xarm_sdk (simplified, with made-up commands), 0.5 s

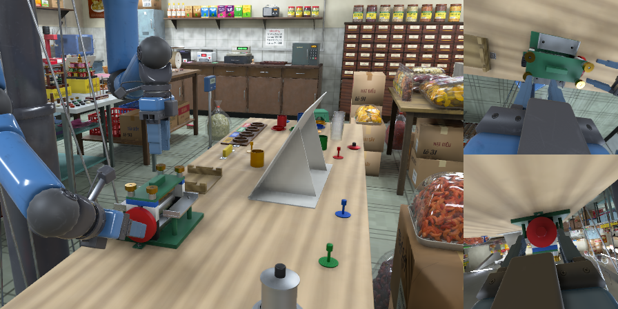R 382 -112 890, -22 82 -52, -97 -26 -1, 65. L 319 76 1011, 4 -3 -100, 26 -96 4, 35. Base. Camera 972 -647 1273, -51 82 -28, 85 53 1
right.set_servo_cartesian([382.3, -112.2, 890.2, -179.2, 58.4, -74.3])
right.set_gripper_position(590)
left.set_servo_cartesian([319.1, 76.5, 1011.0, 177.4, -1.9, 15.5])
left.set_gripper_position(318)
base.move(0.0, 0.0, 0.0)

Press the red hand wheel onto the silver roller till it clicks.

right.set_servo_cartesian([398.1, -168.1, 911.6, -179.6, 47.8, -74.3])
right.set_gripper_position(850)
left.set_servo_cartesian([320.3, 75.9, 1031.7, 174.9, -4.5, 16.1])
left.set_gripper_position(850)
base.move(0.0, 0.1, 0.0)
